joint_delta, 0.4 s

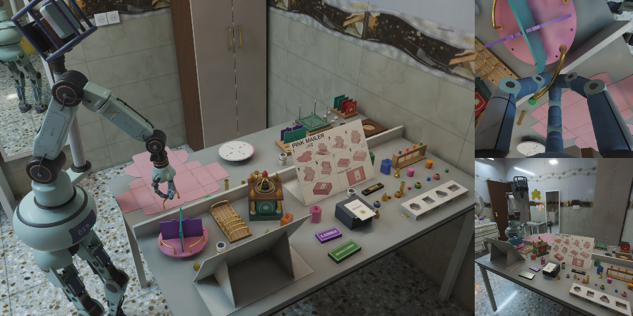R joints -23 19 113 -7 39 -134, 423 167 203, 7 -2 -100, -95 30 -8, 3, tips 0 -12 146, 7 5 144, -6 5 145. Torso joints 308. Base. Camera 1266 -909 1271, -36 75 -56, 91 41 -4

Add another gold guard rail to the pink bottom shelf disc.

R509480559490459479497t500508496i494495496m508494495 B500500500
